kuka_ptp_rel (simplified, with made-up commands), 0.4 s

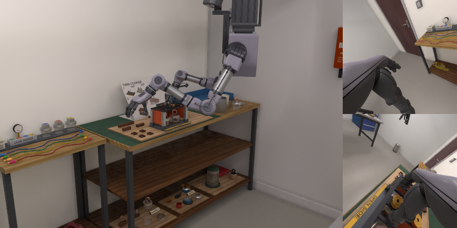R joints 14 26 92 61 -85 -58, 498 -328 187, 2 4 -100, 46 89 5, 66, tips 15 6 124, 24 87 126, 5 87 125, -11 40 66, -27 37 59. L joints 22 19 100 0 -84 34, 578 428 327, 12 -3 -99, -83 -55 -9, 96, tips 15 12 123, 26 -105 124, 5 -106 125, -16 -106 122, -40 -102 103. Torso joints 769. Base. Camera 76 2350 897, 15 -95 -28, -99 -16 0

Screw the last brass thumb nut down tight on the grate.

R: PTP_REL {A1 -0.42, A2 -0.95, A3 0.98, A4 -0.91, A5 -0.24, A6 0.67}
L: PTP_REL {A1 -0.02, A2 0.08, A3 0.03, A4 0.05, A5 -0.01, A6 0.00}
